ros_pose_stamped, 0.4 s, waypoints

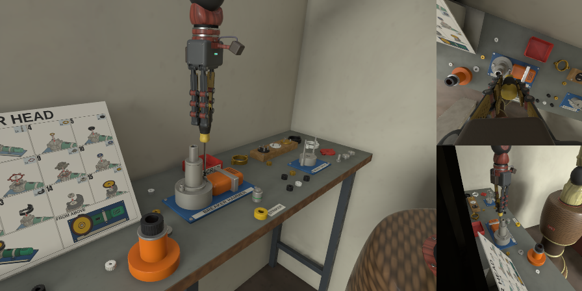R 590 -146 234, 0 1 -100, 10 -99 -1, 31. Camera 212 401 411, 49 -80 -36, -85 -53 3
pose: {position: {x: 0.5900, y: -0.1461, z: 0.2338}, orientation: {x: -0.999, y: -0.050, z: 0.000, w: 0.004}}
gripper: {position: 0.0309}

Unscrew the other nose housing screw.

pose: {position: {x: 0.5867, y: -0.1437, z: 0.2304}, orientation: {x: -0.863, y: -0.504, z: -0.001, w: 0.001}}
gripper: {position: 0.0218}
